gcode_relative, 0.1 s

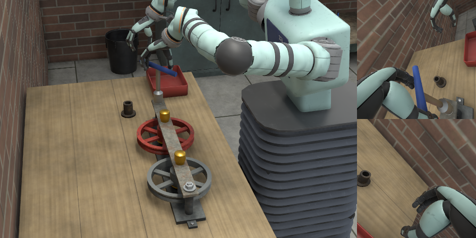R 507 -299 172, 0 0 -100, 100 0 0, 39, tips 13 13 104, 18 65 105, 3 65 105. L 491 -31 219, 0 0 -100, -81 58 0, 66, tips 16 0 104, 15 -80 105, 3 -79 105. Base. Camera 741 1433 970, -18 -83 -53, -98 21 0

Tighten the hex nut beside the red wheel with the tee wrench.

T1 G91 G1 X0.0 Y0.0 Z0.0 A0.0 B0.0 C0.0 S38.9
T2 G91 G1 X0.2 Y0.7 Z0.2 A0.1 B0.0 C-8.0 S66.5
